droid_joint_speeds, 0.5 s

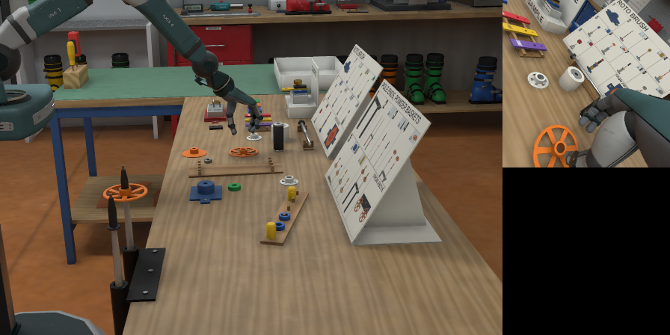R joints -21 51 90 2 0, 665 251 79, 0 0 -100, 93 37 0, 40, tips 15 19 124, 24 74 125, 6 75 125. Torso joints 618. Base. Camera 644 -1673 631, 2 94 -33, 100 -3 -2

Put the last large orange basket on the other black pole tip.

[0.00, 0.24, -0.09, -0.14, 0.00, 0.58, 0.000, 0.000, 0.000, 0.000, 0.000, 0.000, 0.000, 0.000, 0.000, 0.000, 0.000, 0.000, 0.000]
